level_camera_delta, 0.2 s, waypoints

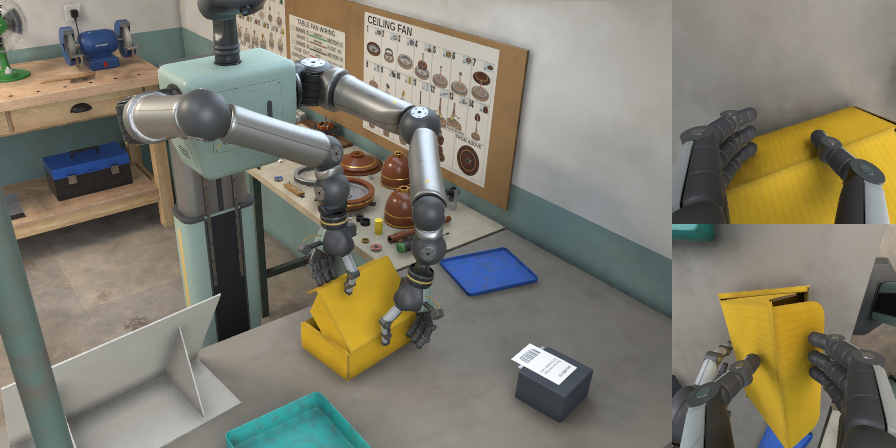R 0 860 1278, 5 100 -6, -66 8 75, 55, tips 0 -37 145, 23 35 146, 0 35 146, -23 37 147. L 146 974 1216, -22 97 -11, -87 -25 -42, 62, tips 0 40 145, 23 -39 147, 0 -39 147, -23 -39 147. Base. Camera 1834, 0 48 87, 100 0 0

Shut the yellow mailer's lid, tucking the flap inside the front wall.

R508520492495500495501t500499500i500500500m500499501r500497499 L501501500500500500501t500500500i500500500m500500500r500500500 B500500499
